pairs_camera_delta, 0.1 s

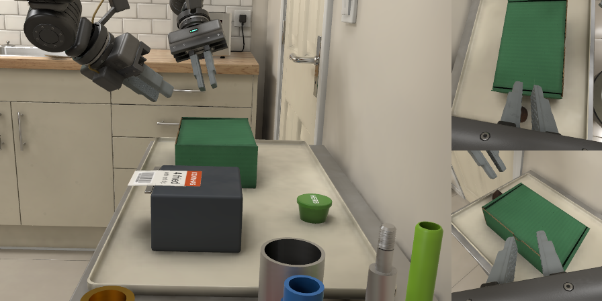R -114 -100 880, 65 44 62, 73 -12 -67, 28. L -37 -134 1027, 21 93 -31, -96 25 12, 13. Base. Camera 1147, 3 -96 -27

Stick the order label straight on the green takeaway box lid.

R: position x=-4 y=+15 z=-27 rotation rx=+17.8 ry=+15.3 rz=+10.3 grip=+5 | L: position x=+10 y=+12 z=-10 rotation rx=+7.7 ry=-8.5 rz=+11.8 | base forward=+0 left=+0 turn_left=+0.0
